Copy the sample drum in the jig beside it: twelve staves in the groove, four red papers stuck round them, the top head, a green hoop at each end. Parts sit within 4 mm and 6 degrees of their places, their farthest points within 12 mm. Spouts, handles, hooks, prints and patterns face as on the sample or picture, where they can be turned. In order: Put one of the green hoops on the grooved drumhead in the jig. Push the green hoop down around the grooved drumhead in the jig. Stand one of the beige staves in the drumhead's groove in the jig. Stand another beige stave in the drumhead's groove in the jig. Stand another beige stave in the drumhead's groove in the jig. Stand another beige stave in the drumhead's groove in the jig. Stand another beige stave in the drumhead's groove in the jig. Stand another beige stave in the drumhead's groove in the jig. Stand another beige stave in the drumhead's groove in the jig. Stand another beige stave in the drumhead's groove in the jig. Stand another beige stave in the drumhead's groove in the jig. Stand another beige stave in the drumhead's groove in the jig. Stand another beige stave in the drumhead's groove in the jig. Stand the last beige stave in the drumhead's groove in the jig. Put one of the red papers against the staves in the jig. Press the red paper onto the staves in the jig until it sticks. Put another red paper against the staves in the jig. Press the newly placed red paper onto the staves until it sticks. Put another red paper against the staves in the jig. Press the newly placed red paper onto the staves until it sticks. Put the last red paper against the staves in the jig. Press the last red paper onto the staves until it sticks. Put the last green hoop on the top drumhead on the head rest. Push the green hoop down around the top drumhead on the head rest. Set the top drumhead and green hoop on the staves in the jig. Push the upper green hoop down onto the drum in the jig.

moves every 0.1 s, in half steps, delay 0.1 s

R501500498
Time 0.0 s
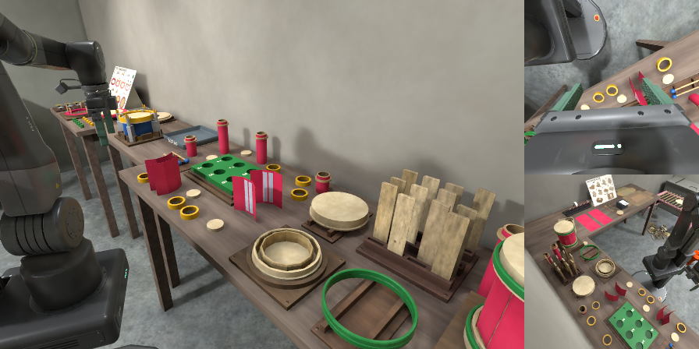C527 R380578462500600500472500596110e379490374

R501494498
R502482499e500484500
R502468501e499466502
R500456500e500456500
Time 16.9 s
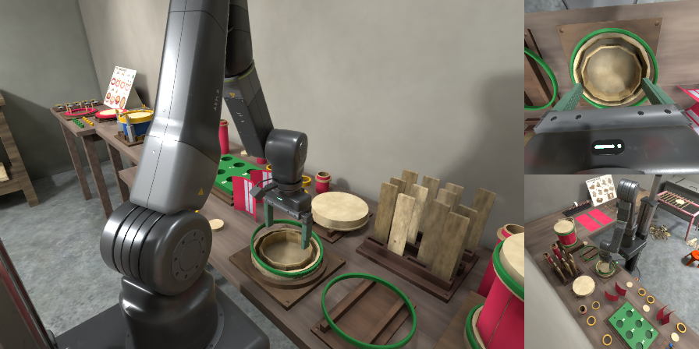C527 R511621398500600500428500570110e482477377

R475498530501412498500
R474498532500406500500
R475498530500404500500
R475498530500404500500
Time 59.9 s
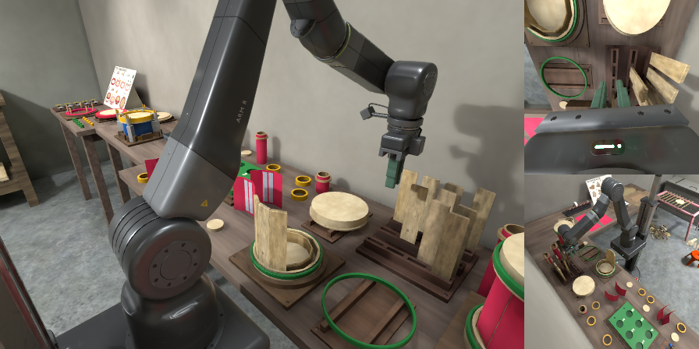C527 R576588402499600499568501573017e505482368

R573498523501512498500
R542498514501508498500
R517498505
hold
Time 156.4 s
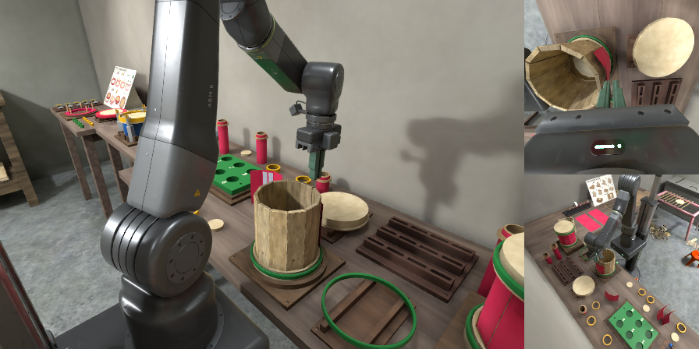C527 R530589414496600496575505565004e480473366

hold
hold
R492498491502500499527
R486498484505500497500
R481496480505500495500
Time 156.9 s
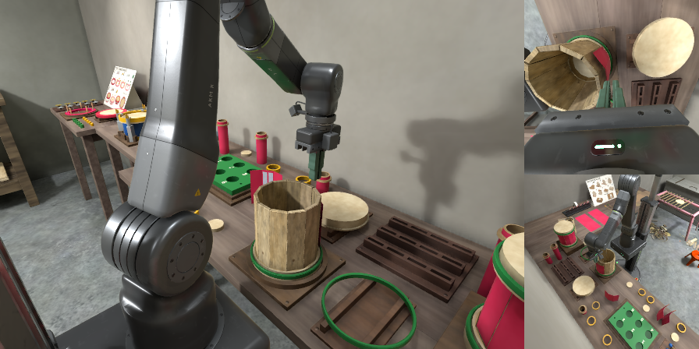C527 R529590414497600497576505565004e480473365

R480500482505500495500
R487520488
R495542495
R500558500
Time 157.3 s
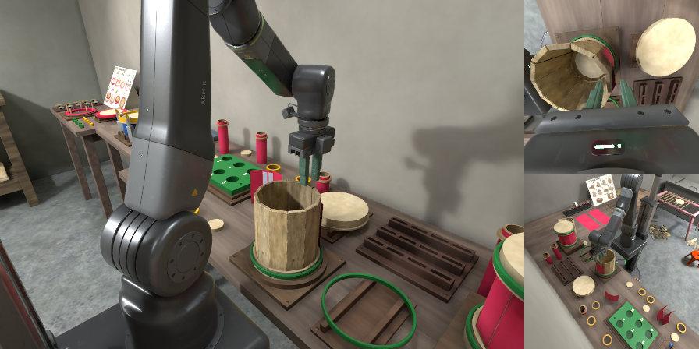C527 R526591410500600500576500565031e477471362

R500560500
R495562496
R491556493
R493534494
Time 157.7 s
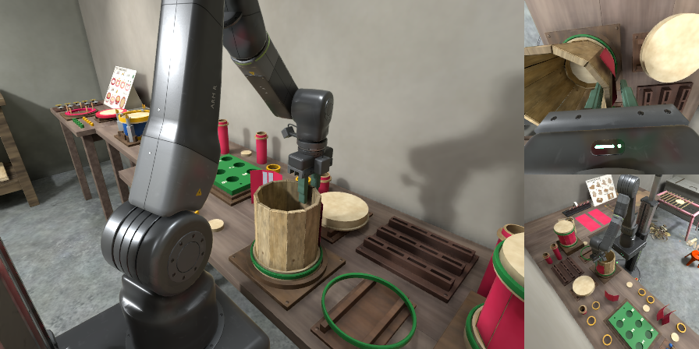C527 R526604410499600500576501565031e482475370

R499510498
R499500498
hold
R499498498501500498477
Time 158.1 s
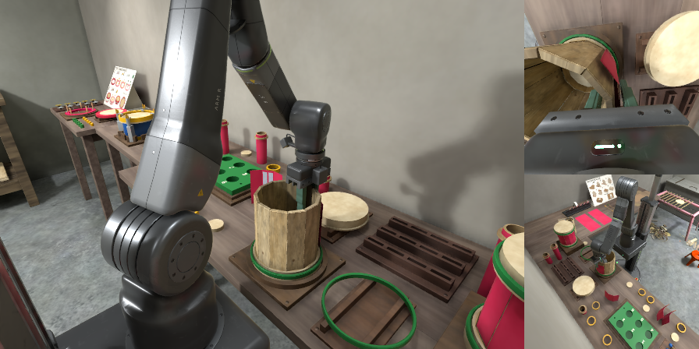C527 R525609410499600500576501565031e483476373

hold
R501498498500500500500
R501500498
hold
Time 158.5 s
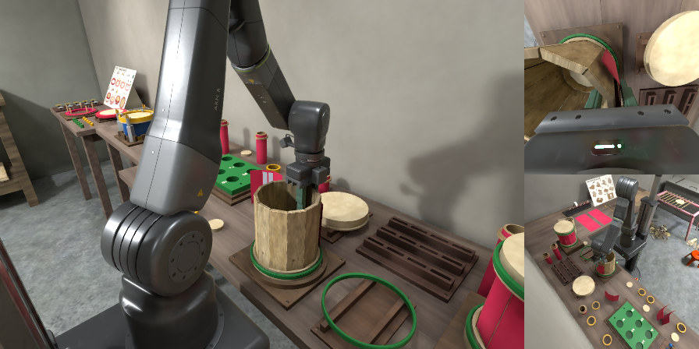C527 R525609409500600500576500566025e483476373

hold
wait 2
R498500499499500502500
R497500497497500503500
R497500497496500505500
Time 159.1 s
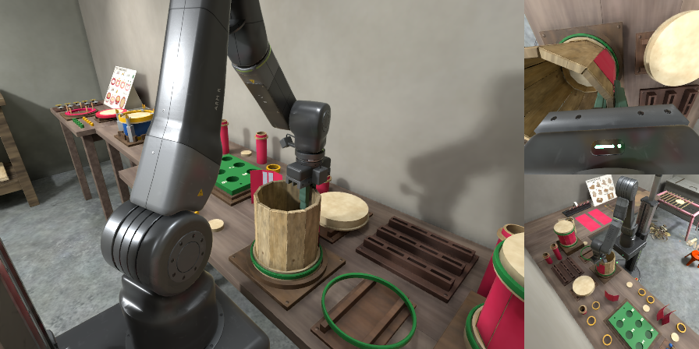C527 R525609410499600500576501566009e483476373

R495500495494500507500
R495500495494500507500
hold
hold
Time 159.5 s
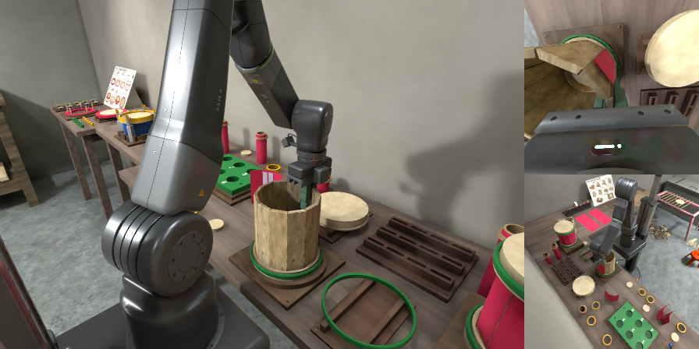C527 R525609410497600498576503565009e484477374

R499498498500500500500
hold
hold
hold
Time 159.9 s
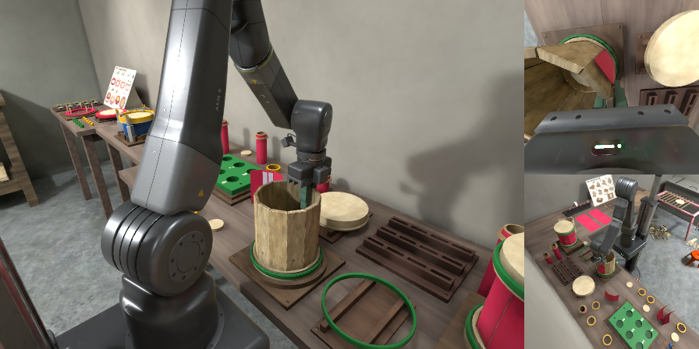C527 R525609410498600499576502565009e484476373

hold
R499500498499500502510
hold
hold
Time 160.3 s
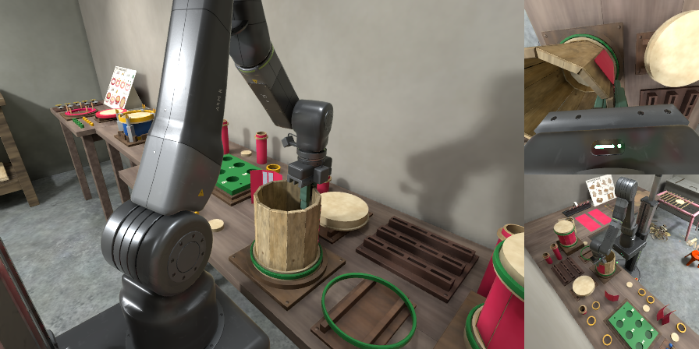C527 R525609410498600499576503565009e484477374

hold
hold
hold
R497488497
R495476495
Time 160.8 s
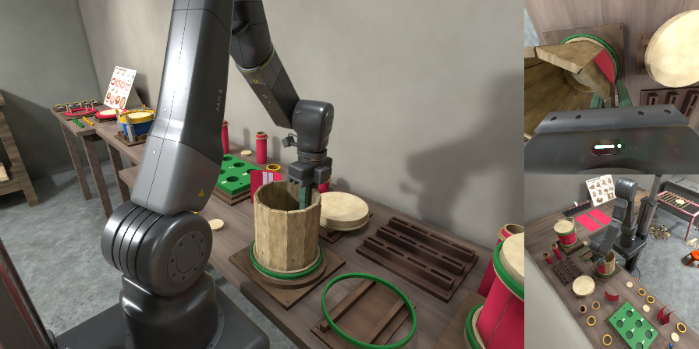C527 R525609410497600498576504565019e484477374

R497456497501500496500
R500438500504500495500
R499414502
R496402505501498498500
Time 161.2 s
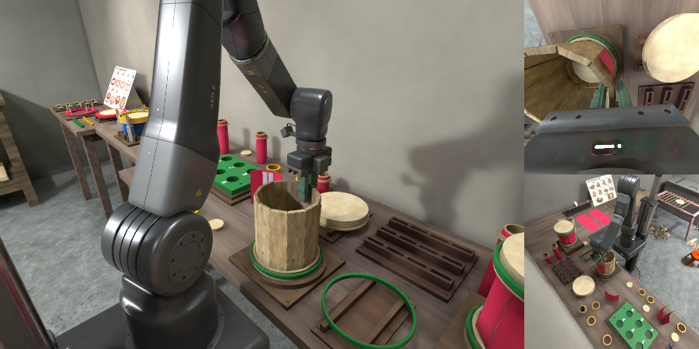C527 R525600410499600499576501565019e480473367

R490420522500494500500
R481454545500488500500
R472496575500482500500
R462528597500476500500
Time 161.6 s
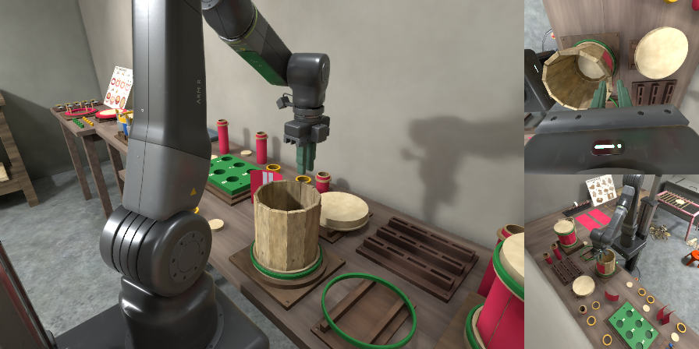C527 R523584415500600500572500569019e473470359

R456544610500472500500
R453548615502472501500
R452548617502472501500
R454548618502470501500
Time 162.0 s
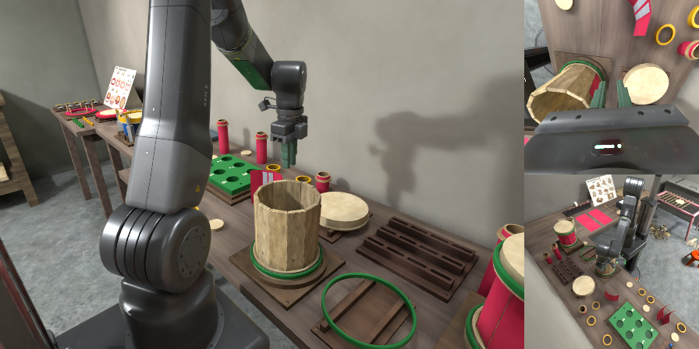C527 R514592438500600499558500582019e474476376

R455546616502470501500
R457544608502474501500
R465536586502478501500
R477524560502484501500
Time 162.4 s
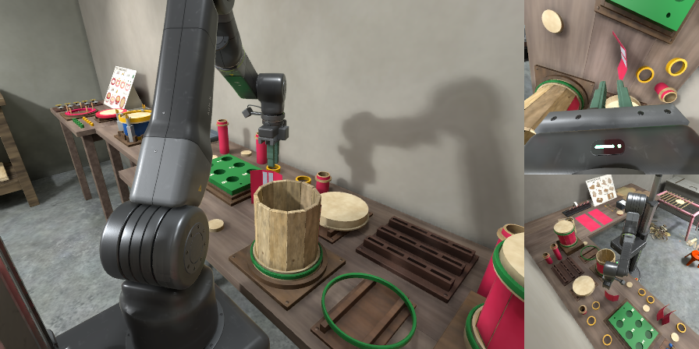C527 R504602463500600499539501592019e473487396

R489510530502492501500
R496502507
hold
hold
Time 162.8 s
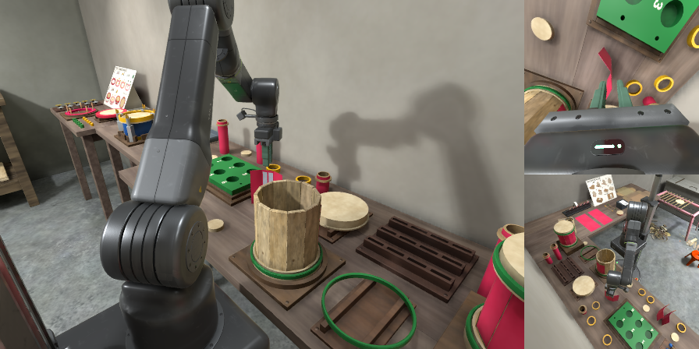C527 R501605472500600500532501595019e472492403

hold
hold
R501498496
R504498495
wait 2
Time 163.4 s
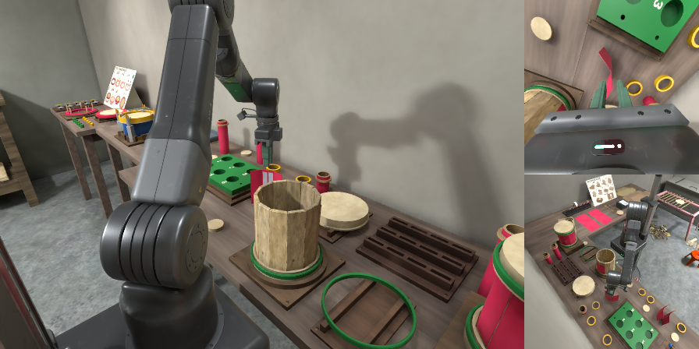C527 R501605471500600500532500595019e472491402

R499498498
hold
R499508498
R499522498500504500500
R499530498
R499526498
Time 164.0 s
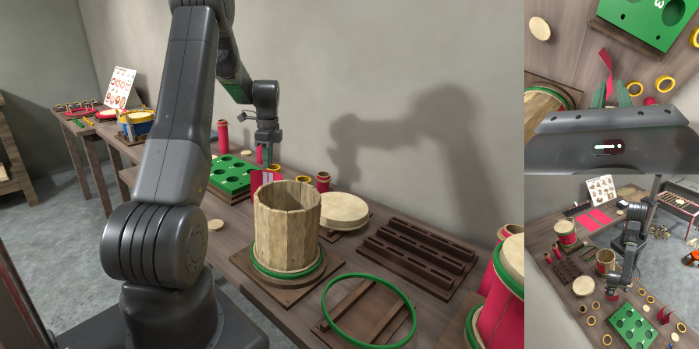C527 R501608471500600500533500594019e472492404

R499516498
R501506498
hold
hold
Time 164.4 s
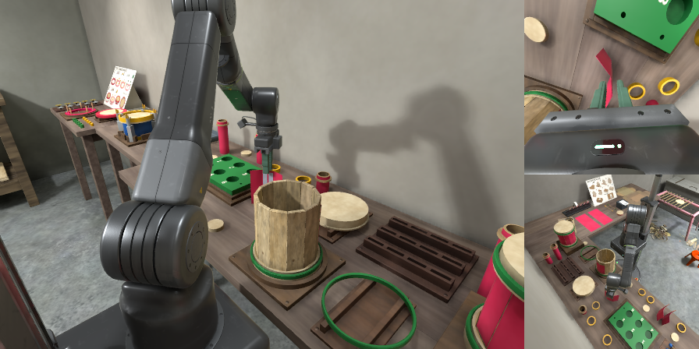C527 R501612471500600500534500594019e472494406

hold
R499498496500500500481
hold
hold
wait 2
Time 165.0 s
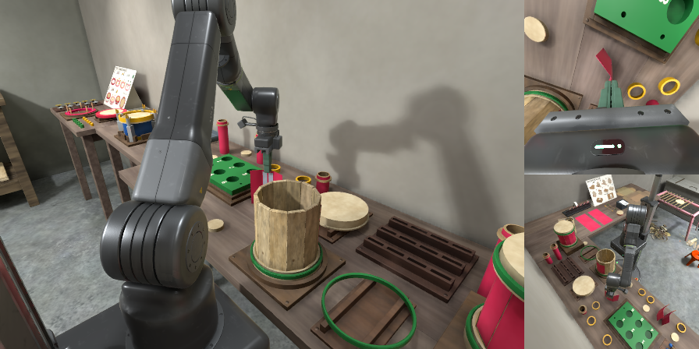C527 R501612471500600500534501594000e472494406

hold
R501494498
R501486498
R501468498
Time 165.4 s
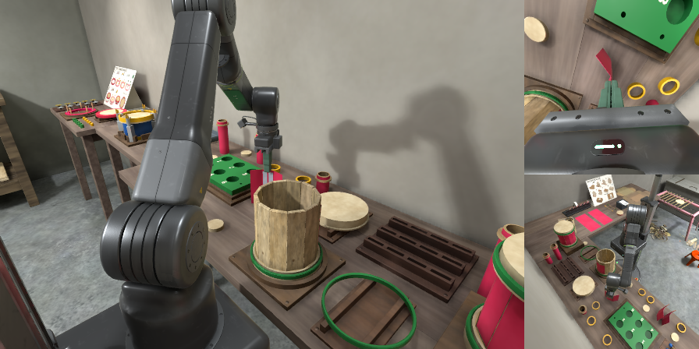C527 R501611471500600500534501594000e472494405

R499444498
R498426493501498498500
R499418487500496500500
R497434472500486500500
